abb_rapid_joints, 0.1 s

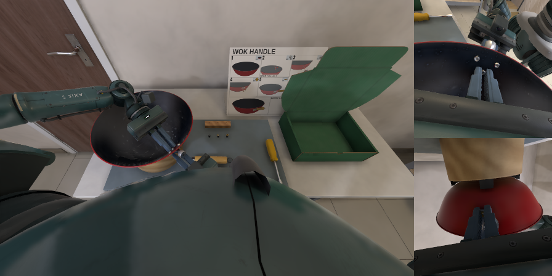R joints 5 17 -66 115 -26 -18 29, 303 152 949, 53 85 -6, -85 52 -13, 7. L joints 63 68 -85 107 -45 71 -92, 318 180 967, -40 -75 -53, -90 42 8, 7. Torso joints 449. Base. Head 12 55. Camera 100 15 1366, 56 12 -82, 21 -98 0
T_ROB_R: MoveAbsJ [4.9,16.9,-66.4,114.8,-26.4,-18.0,29.5], vmax, fine, tool0;
T_ROB_R: g_MoveTo 6.9;
T_ROB_L: MoveAbsJ [63.1,68.1,-85.0,107.2,-44.7,70.8,-91.9], vmax, fine, tool0;
T_ROB_L: g_MoveTo 7.3;
Set_torso [448.8];
Set_base [0.0,0.0,0.0];
Set_head [12.0,55.1];

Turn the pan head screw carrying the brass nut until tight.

T_ROB_R: MoveAbsJ [5.3,16.9,-66.6,114.6,-26.1,-18.3,29.4], vmax, fine, tool0;
T_ROB_R: g_MoveTo 0.0;
T_ROB_L: MoveAbsJ [59.0,67.8,-80.0,107.0,-45.7,72.0,-120.5], vmax, fine, tool0;
T_ROB_L: g_MoveTo 0.3;
Set_base [-0.2,0.0,0.0];
